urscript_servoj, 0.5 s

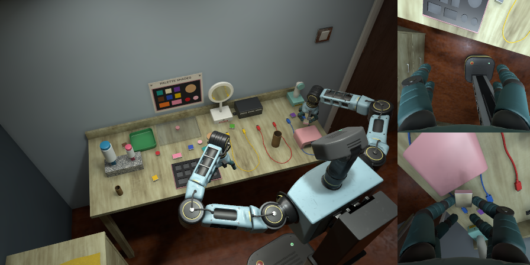R joints 94 63 -107 86 83 -73 -19, 532 -404 109, 12 -12 -98, 71 70 0, 27, tips 19 -22 131, 19 22 131, -19 19 131, -19 -19 131. L joints 102 65 -89 119 -80 97 -35, 407 240 248, 0 0 -100, 0 -100 0, 112, tips 19 66 131, 19 -66 131, -19 -66 131, -19 66 131. Torso joints 688. Base. Camera -233 622 1440, 57 -27 -78, -48 -88 -5
servoj([1.6386, 1.0928, -1.8728, 1.5089, 1.4470, -1.2705, -0.3230]) # right
rq_move(193) # right
set_thumb([0.019, -0.022, 0.131]) # right
set_index([0.019, 0.022, 0.131]) # right
set_middle([-0.019, 0.019, 0.131]) # right
set_ring([-0.019, -0.019, 0.131]) # right
servoj([1.7778, 1.1311, -1.5618, 2.0835, -1.3964, 1.6971, -0.6065]) # left
rq_move(0) # left
set_thumb([0.019, 0.066, 0.131]) # left
set_index([0.019, -0.066, 0.131]) # left
set_middle([-0.019, -0.066, 0.131]) # left
set_ring([-0.019, 0.066, 0.131]) # left
set_torso([0.688])
set_base([0.000, 0.000, 0.0000])

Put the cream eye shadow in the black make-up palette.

servoj([1.6379, 1.0783, -1.8727, 1.5003, 1.4477, -1.2750, -0.3176]) # right
rq_move(200) # right
set_thumb([0.019, -0.020, 0.131]) # right
set_index([0.019, 0.020, 0.130]) # right
set_middle([-0.019, 0.020, 0.131]) # right
set_ring([-0.019, -0.020, 0.131]) # right
servoj([1.7728, 1.1370, -1.5647, 2.0717, -1.3997, 1.6932, -0.6244]) # left
set_base([0.031, 0.032, 0.0874])
